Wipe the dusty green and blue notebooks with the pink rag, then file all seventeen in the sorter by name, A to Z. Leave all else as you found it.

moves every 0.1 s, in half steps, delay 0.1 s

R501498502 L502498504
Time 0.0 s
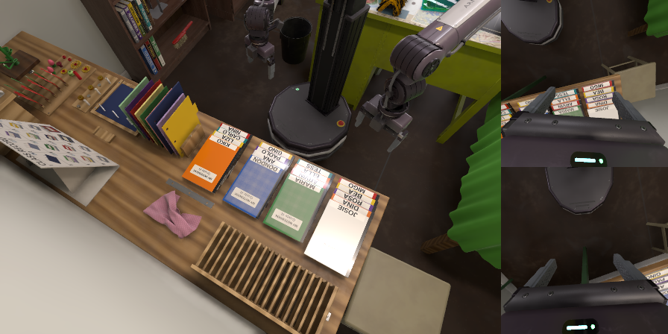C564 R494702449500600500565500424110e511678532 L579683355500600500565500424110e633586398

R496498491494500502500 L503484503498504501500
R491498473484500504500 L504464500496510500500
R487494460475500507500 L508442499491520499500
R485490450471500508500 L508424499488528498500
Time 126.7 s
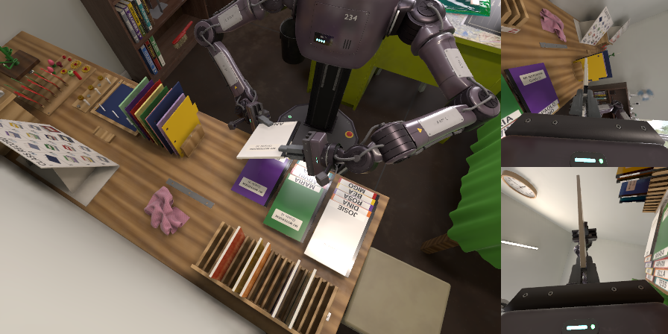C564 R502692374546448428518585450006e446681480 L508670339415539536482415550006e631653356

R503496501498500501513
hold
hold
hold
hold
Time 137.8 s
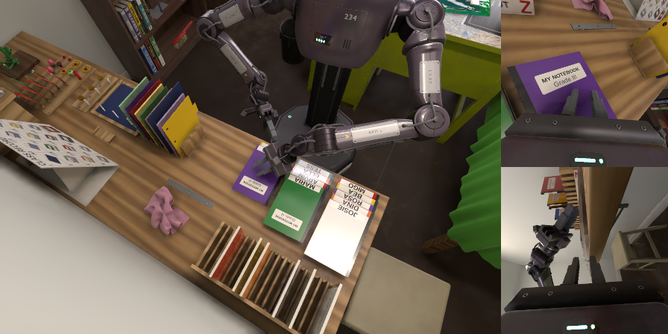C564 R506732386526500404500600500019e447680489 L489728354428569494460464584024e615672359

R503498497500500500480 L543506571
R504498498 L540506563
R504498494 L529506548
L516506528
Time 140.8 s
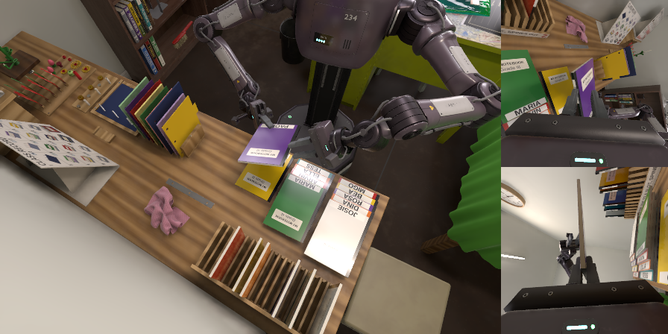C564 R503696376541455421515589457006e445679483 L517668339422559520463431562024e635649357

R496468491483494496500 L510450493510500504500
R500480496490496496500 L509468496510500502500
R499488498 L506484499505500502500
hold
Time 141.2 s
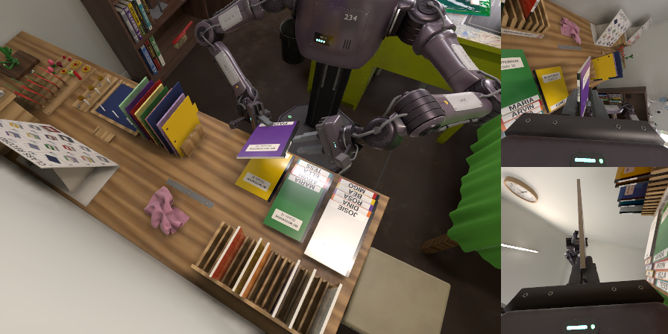C564 R502691374542447426518585450006e446681481 L518660338421556524465426557024e635647357

R501498502498500501500
hold
hold
hold
hold
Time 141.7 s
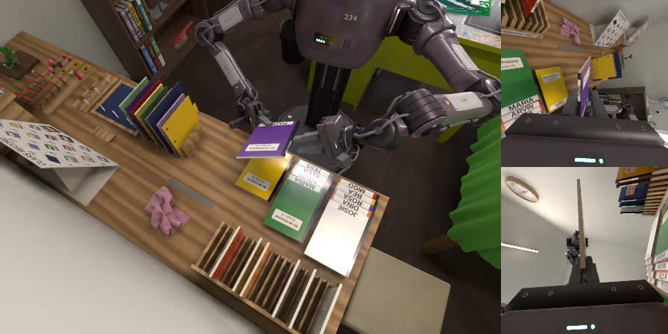C564 R502691374542447426518585450006e446681481 L518660338421556524465426557024e635647357

L502500504
hold
L501500502
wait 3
L496504502504504505500
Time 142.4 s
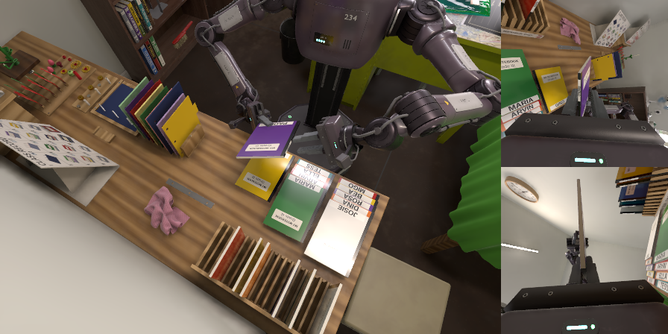C564 R502691374542447426518585450006e446681481 L518661338421556524465426557024e635647357

L491512499507506512500
L486524497512508519500
L481530495514510522500
L471528504510508518500
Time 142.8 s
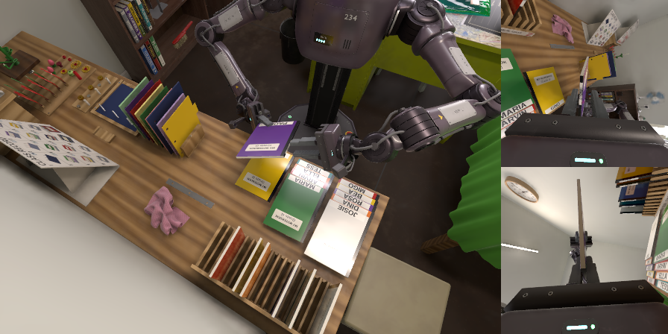C564 R502691374542447426518585450006e446681481 L515665337416543533478418552024e634654357

L464522513506504508476
L468514516
L478510514
L491504508
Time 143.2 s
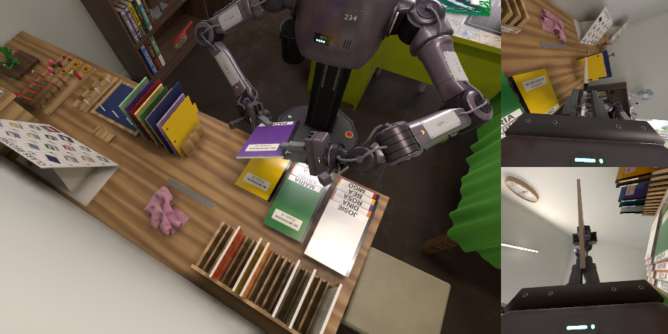C564 R501691374542447426518585450006e446681481 L508669339415540536482416550020e629657357

hold
hold
L501498502
hold
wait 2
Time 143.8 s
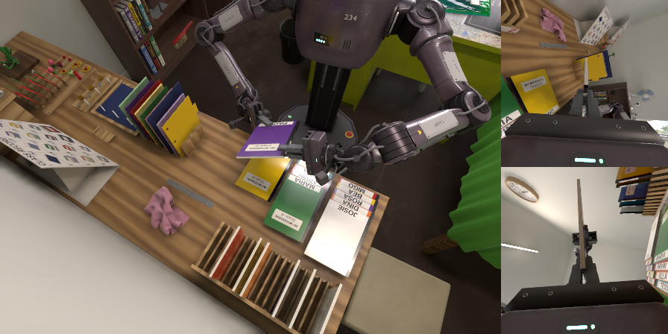C564 R502691374542447426518585450006e446681481 L507670340415540536482416550006e629657357

R503498503500500500513
hold
hold
hold
hold
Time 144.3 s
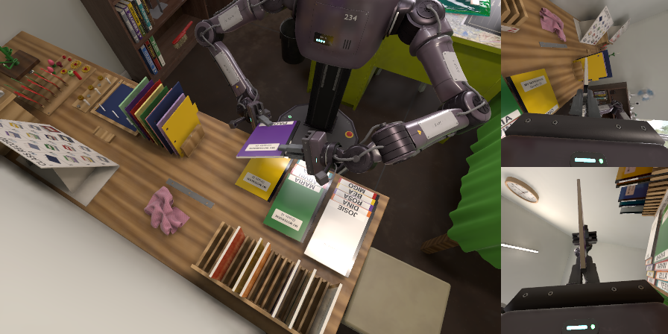C564 R502691374542447426518585450012e446681481 L507670340416540536482416550006e629657357

hold
R504504509 L505494496498498501500
R508510525 L509486481494496501500
R516524543501500502500 L507484475488490498500
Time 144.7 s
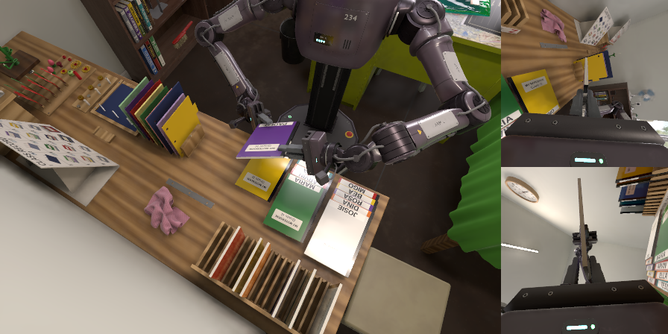C564 R502691375542447426518585450019e446682481 L508670339415540535481416551006e629657357

R520538557505502502500 L497490482480482498500
R515550555512506503500 L488496488472478497500
R508560540521508504500 L485498491472478497500
R502566525527510506500 L485498489474478496500
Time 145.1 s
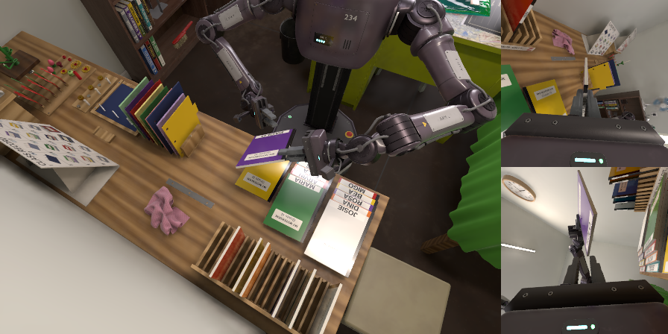C564 R505701386541453421515588455019e446680488 L506668334413547515471427562006e632655357

R497568519529512507500 L486498487474478496500
R497568519531512506500 L486496488472478497500
R497568519532512508500 L486494488472476497500
R498570520530512509500 L489496489474476496500
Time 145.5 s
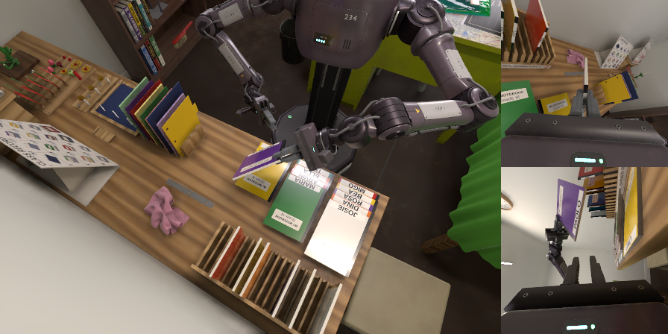C564 R505716390535475410507597476019e446678492 L503667331414550490458442569006e631654357

R495570519529512507500e499496503 L489496489474478496500e485486496
R496560517527510506500 L488494488472478495500
R497542512522508506500 L488494488472478495500
R500526511514506503500 L489494489472478497500
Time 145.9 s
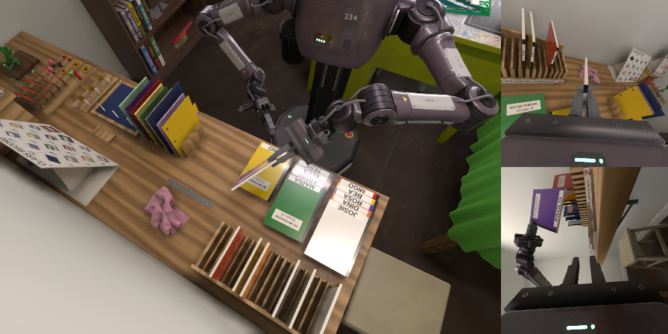C564 R504729394528494404501600494019e446677492 L500667328419549467445457571006e629652356

L492494491474478496500
R503500501 L492494491474478496500
L491492489472478497500
L489492489472478497500
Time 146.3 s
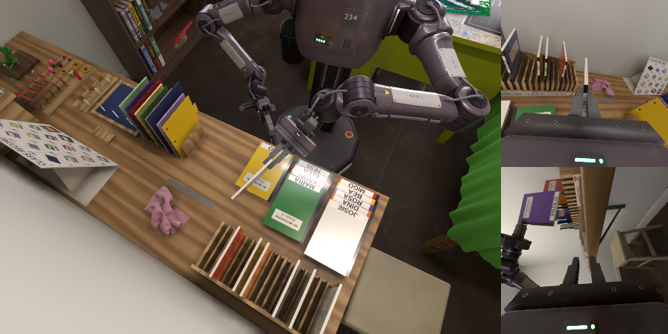C564 R503733395526500403500600500019e446677493 L497666325430542442430476567006e620650354

L490492491472478497500
L492492492472478497500
L492490492472478497500
L494492492476480495500
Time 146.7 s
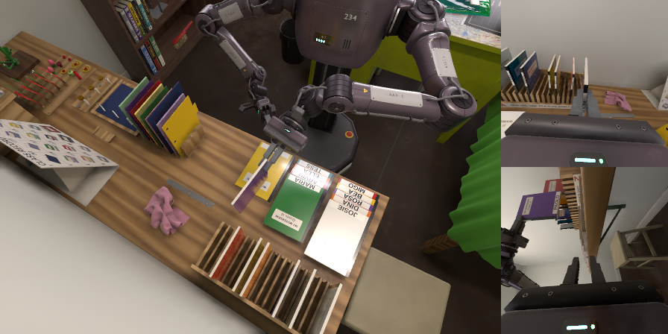C564 R503733395526500403500600500019e446677493 L494665323443529423418492557006e611648354

L496492495481486497500
L499494498488492498500
hold
hold
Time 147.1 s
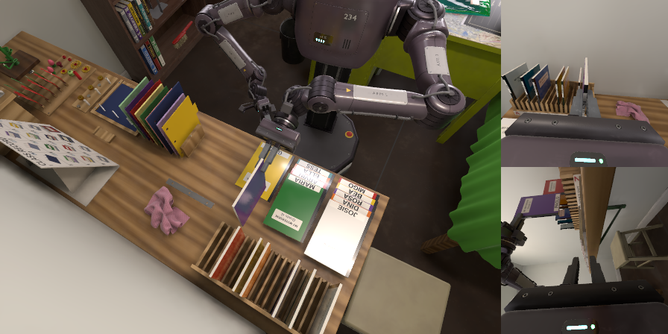C564 R503733395526500403500600500019e446677493 L493664322451521415413500550006e606646354

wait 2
R503500501
L503496503
hold
L504496500
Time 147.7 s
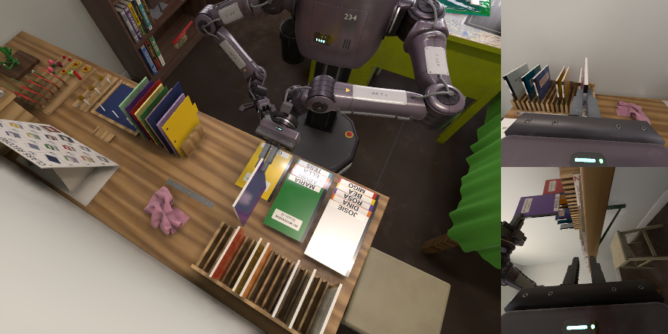C564 R503733395526500403500600500019e446678493 L493664322451521415413500550006e606646354

hold
hold
L490498482
L475500461
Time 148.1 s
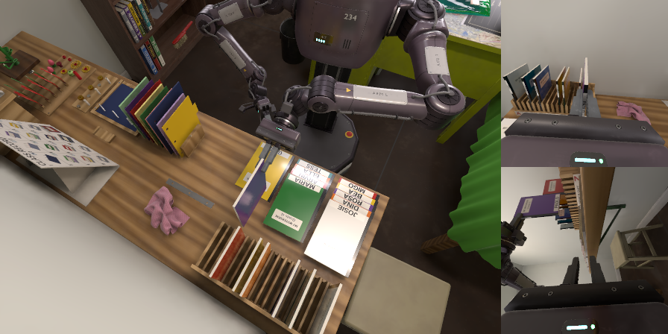C564 R504733395526500403500600500019e446678493 L492664320451521415413500550006e606645354

R500500500 L460502437499500503500
L449504422497500503500
L449506415
L451510421
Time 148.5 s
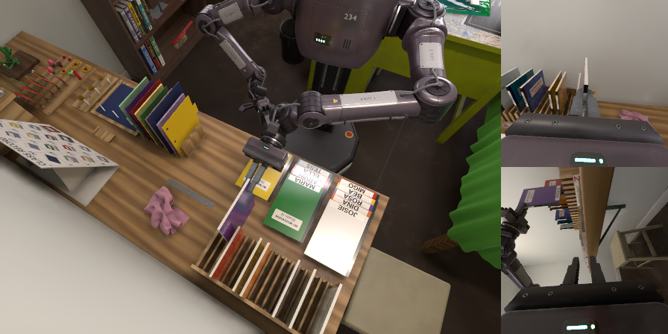C564 R503733395526500403500600500019e446678493 L481665303451520415413500549006e596640356

L460518432498500501500
L469530443
L476538454
L480544463498502501500
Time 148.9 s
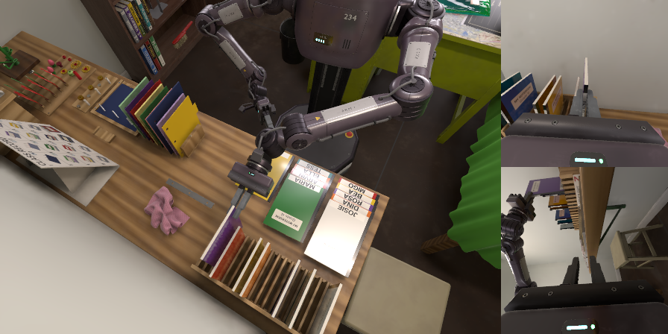C564 R503733395526500403500600500019e446678493 L473672290452519415413500549006e585642360

L489554479
L497556493498500501500
L501554497
L503550497500500500510
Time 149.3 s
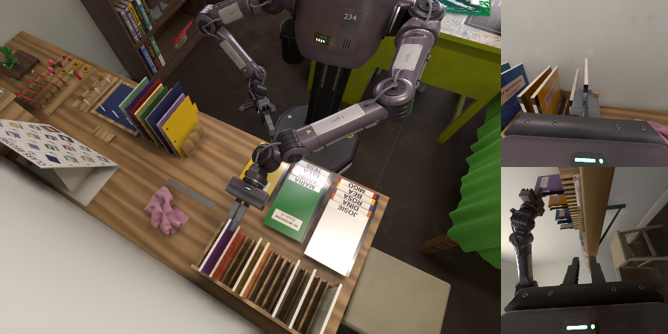C564 R503733395526500403500600500019e446678493 L471684287451519415413500550006e580648362

L503538497502500499504
L502524499
L502512499
hold
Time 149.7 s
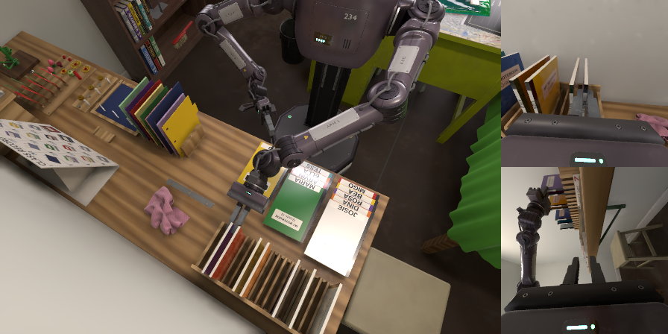C564 R503733395526500403500600500019e446678493 L471689287451520415413500550013e579651363

hold
hold
L505496502
hold
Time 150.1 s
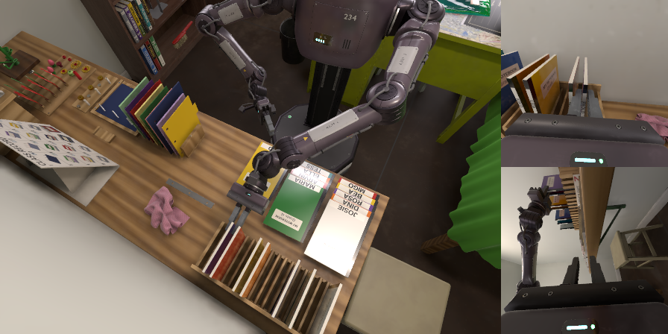C564 R503733395526500403500600500019e446678493 L471690287451520415413500550010e579651363

hold
hold
hold
hold
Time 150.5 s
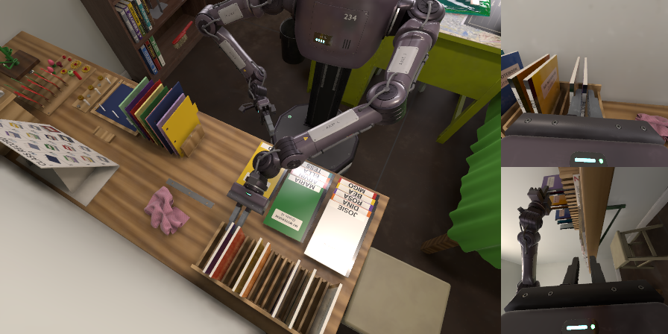C564 R503733395526500403500600500019e446678493 L471690286451520415413500550010e579651363

hold
L504498505
L512492519
L524488536502500499514
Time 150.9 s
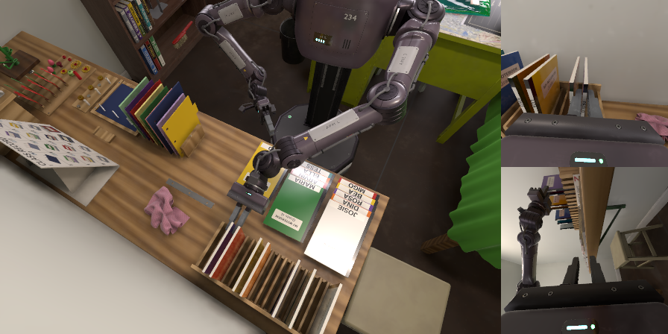C564 R503733395526500403500600500019e446678493 L472690288451520415413500550010e581650362

L531492558506504498500
L533504573510510498500
L527520578517518495500
L520536578523524492500
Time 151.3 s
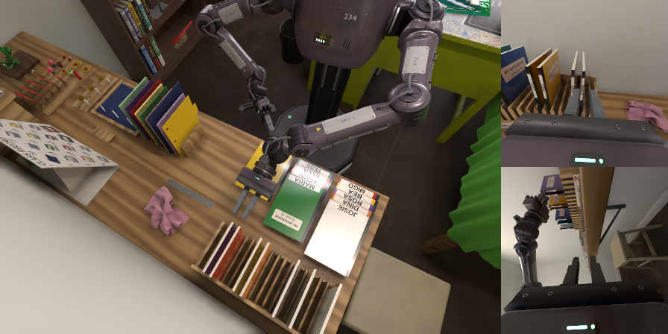C564 R503733395526500403500600500019e446678493 L478691303446528421417498556024e593648357

L518544577527526493500
L518546579527526493500
L517544580527526491500
L517544580528526490500e529506496
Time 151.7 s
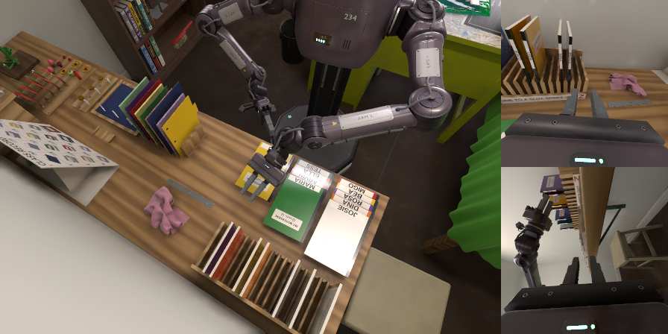C564 R503733395526500403500600500019e446678493 L481701320434545440429490570024e604650355

L518544579529526492500e531504496
L521544580527526493500
L521542580527528491500
L521542580527528491500
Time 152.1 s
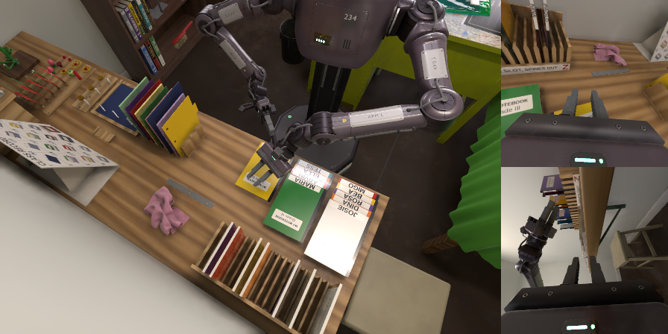C564 R503733395526500403500600500019e446678493 L485710337428560465444479580024e610651354

L519542581527526493500
L520540576525524492500
L518530564521520493500
L515522546516516496500
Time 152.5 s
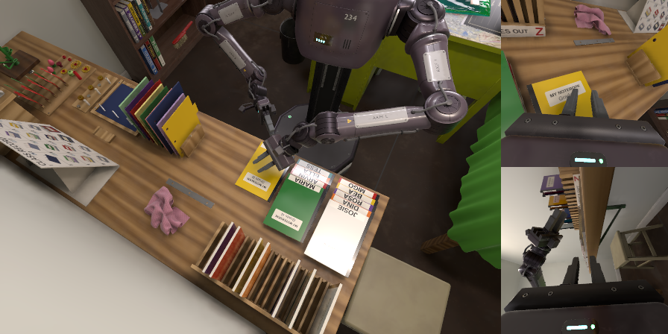C564 R503733395526500403500600500019e446678493 L489719353428568490457467584024e613654355

L508510523
L503502507502502499500
hold
hold
hold
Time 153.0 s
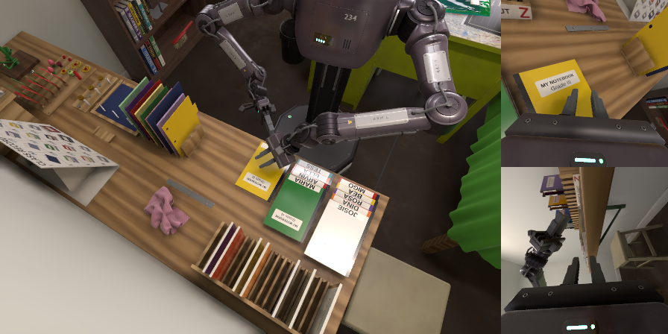C564 R503733395526500403500600500019e446678493 L490720356428569495459464584024e613655355

hold
hold
L502500499
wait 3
R506498493 L506528499
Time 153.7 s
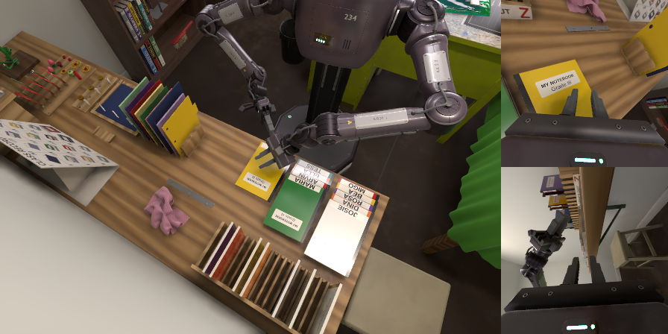C564 R503733395526500403500600500019e446678493 L490721356428569495459464584024e613655355

R509500481 L508556499e495524504
R513502469 L506548498e493518503
R516502465 L503524501
R513500470 L509508511
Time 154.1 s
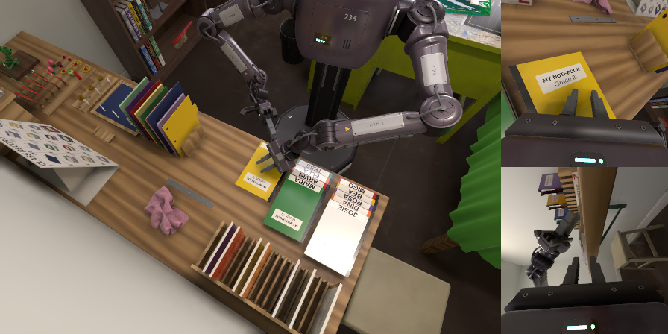C564 R506734389526500403501600500019e447681490 L490730355428569494459464584024e613658355

R510500478 L517506525
R506500489 L525506539
R503500497501500502480 L531506552
R503500497 L529506547
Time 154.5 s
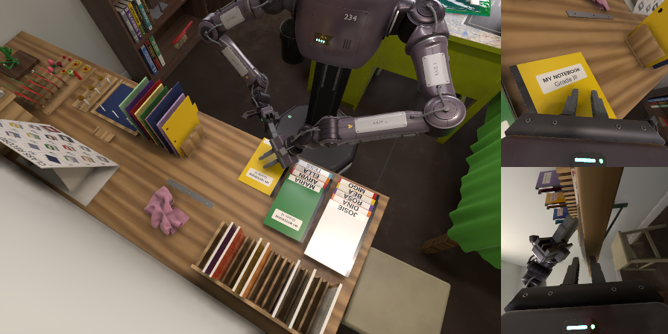C564 R507734385526500403500600500019e448683489 L494729361428569494459464584024e615659355

R504498494 L521506534
L512506519
hold
L506506508
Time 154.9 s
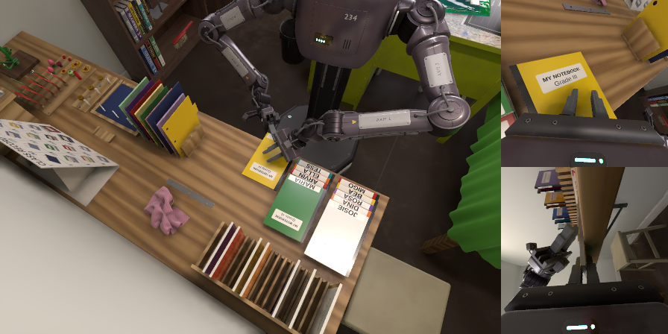C564 R507734385526500403500600500006e448683488 L497730366427569493459465584024e619659356

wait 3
R502488499 L508482508
R502476499 L508456503506502498500
R502460499497498499500 L512432482514502503500
R499448498493498499500 L521426467523504503500
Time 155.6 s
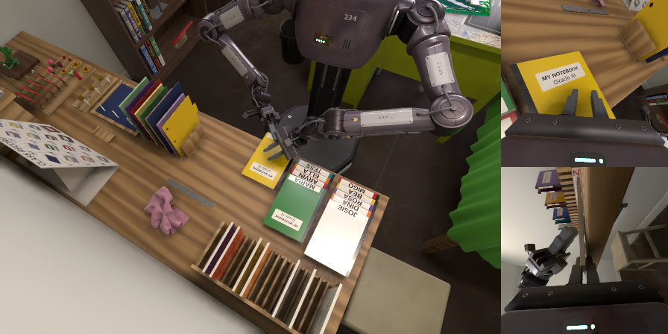C564 R507732384526501403500600501006e447682489 L498725366428569495459464584024e620657355

R499442494488496498500 L529426451523502503500
R499444492484494498500 L531426445521502504500e536462502
R495448489479492496500 L533422445519500503500
R495450487476490495500 L536418446516498502500
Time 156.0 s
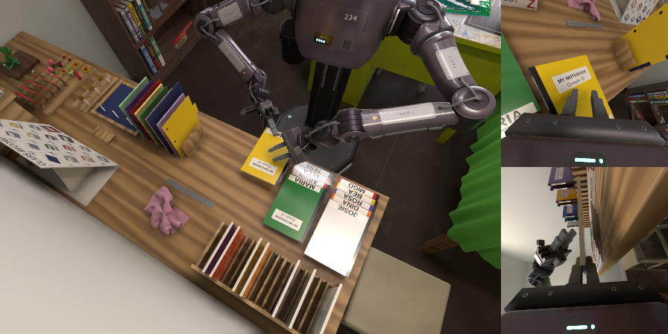C564 R507720383529494405501600494006e445677490 L503709357426567508462449577024e628650356

R496450486476490495500 L535414450513498501500
R495450487476490495500 L535410455512498502500
R495450487476490495500 L532410463512498503500
R494450485476490495500 L529412470512498503500
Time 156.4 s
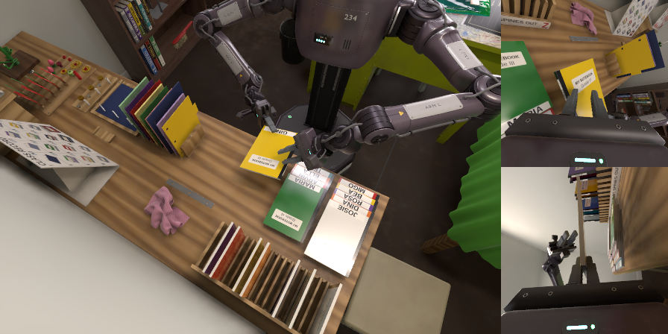C564 R505708380536474411507596474006e445678487 L511688344425564514462440570024e637641357

R495452487476490495500 L524416479512498503500
R493452488476492495500e502512475 L521420487513498505500
R493452490476492495500 L518426490513498505500
R495454489478490494500 L517432493513500505500
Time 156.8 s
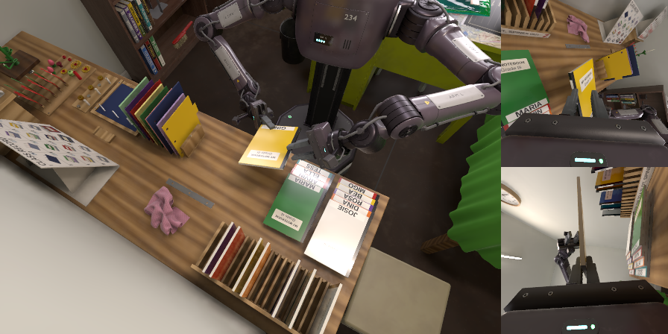C564 R503698376541457420513590459006e445680483 L516670339422560519463432563024e639637359

R497466493483492496500 L513448495512500503500
R498478496488496498500 L509468496510500502500
L504484500505500502500
R500496500497500499500
